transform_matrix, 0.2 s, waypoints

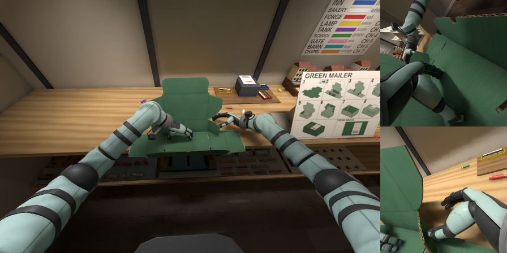R 612 -159 895, -10 94 -33, 99 5 -15, 55, tips 12 6 105, 18 74 106, 3 74 106. L 545 17 863, 15 -2 -99, 1 100 -2, 81, tips 13 10 102, 18 -89 104, 3 -89 106. Base. Head -3 39. Camera 145 -5 1362, 69 -4 -73, -5 -100 1
right matrix: 0.129 0.987 -0.096 0.612 0.340 0.047 0.939 -0.159 0.931 -0.154 -0.330 0.895; gripper: 0.055; thumb: 0.012 0.006 0.105; index: 0.018 0.074 0.106; middle: 0.003 0.074 0.106
left matrix: -0.989 0.008 0.146 0.545 0.004 1.000 -0.022 0.017 -0.147 -0.022 -0.989 0.863; gripper: 0.081; thumb: 0.013 0.010 0.102; index: 0.018 -0.089 0.104; middle: 0.003 -0.089 0.106
base: 0.000 0.000 0.000
head: -0.052 0.679

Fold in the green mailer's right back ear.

right matrix: 0.134 0.990 -0.052 0.601 0.310 0.008 0.951 -0.139 0.941 -0.144 -0.306 0.899; gripper: 0.058; thumb: 0.013 0.003 0.104; index: 0.018 0.075 0.106; middle: 0.003 0.075 0.106
left matrix: -0.990 0.003 0.139 0.545 0.001 1.000 -0.012 0.018 -0.139 -0.012 -0.990 0.853; gripper: 0.071; thumb: 0.016 0.005 0.103; index: 0.018 -0.090 0.104; middle: 0.004 -0.086 0.107
